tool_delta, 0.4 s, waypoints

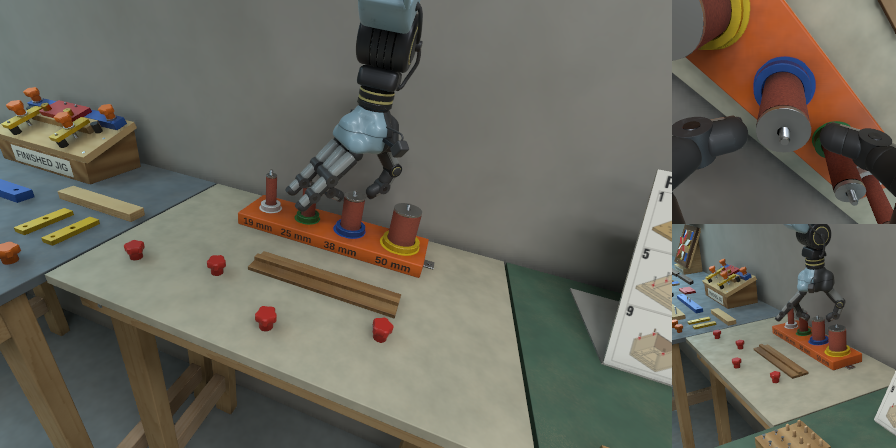R 70 274 609, -4 100 8, -90 0 -44, 53, tips 0 -39 161, 30 125 157, 0 37 163, -30 122 160. Camera 384, 6 49 87, 99 -12 0

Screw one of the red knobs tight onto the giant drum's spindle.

R499500490500500500501t500500500i500500500m500500500r500504496
